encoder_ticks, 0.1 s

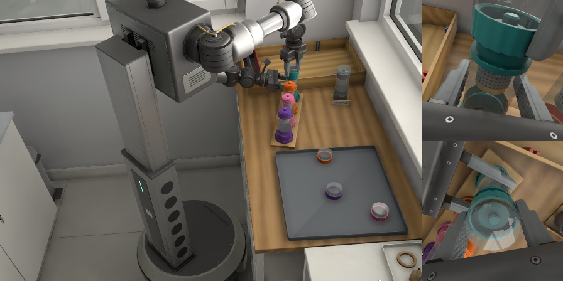R joints 92 4 -126 66 -57 16 -110, 607 -120 169, 0 0 -100, 100 -8 0, 56. L joints 21 -8 -33 56 -14 4 2, 611 -126 103, 68 -71 -17, -72 -69 0, 55. Torso joints 908. Base. Camera -691 -1180 1305, 45 59 -68, 74 -67 -9
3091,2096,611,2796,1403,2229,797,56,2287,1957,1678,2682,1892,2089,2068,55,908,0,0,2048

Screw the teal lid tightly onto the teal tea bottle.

3087,2097,602,2796,1418,2230,504,47,2290,1955,1677,2667,1893,2102,2065,50,913,0,0,2048
